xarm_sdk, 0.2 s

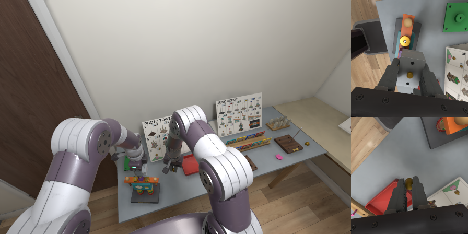R 417 -137 955, -1 0 -100, 51 86 0, 15. L 417 34 1048, 0 0 -100, 95 -31 0, 42. Base. Head -17 43. Camera 22 -25 1739, 70 -21 -69, -29 -96 0
right.set_servo_cartesian([416.8, -136.6, 955.1, -179.9, -0.5, 149.2])
right.set_gripper_position(136)
left.set_servo_cartesian([416.6, 33.6, 1047.6, -179.9, -0.1, 71.9])
left.set_gripper_position(375)
base.move(0.0, 0.0, 0.0)
head.move(-17.1, 43.2)

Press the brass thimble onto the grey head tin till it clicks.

right.set_gripper_position(0)
left.set_servo_cartesian([404.4, 41.6, 1042.8, -179.7, -0.1, 71.8])
left.set_gripper_position(304)
base.move(0.0, -0.2, 0.0)
